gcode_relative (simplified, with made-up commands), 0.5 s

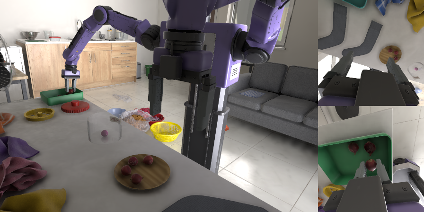R 220 -760 835, 12 -2 -99, -98 18 -12, 31. L 625 239 1074, 0 0 -100, 0 -100 0, 94. Base. Camera 963 430 1234, -77 -54 -35, -58 81 5

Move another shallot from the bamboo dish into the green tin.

T1 G91 G1 X-0.3 Y0.5 Z-12.6 A0.3 B0.1 C0.0 S27.9
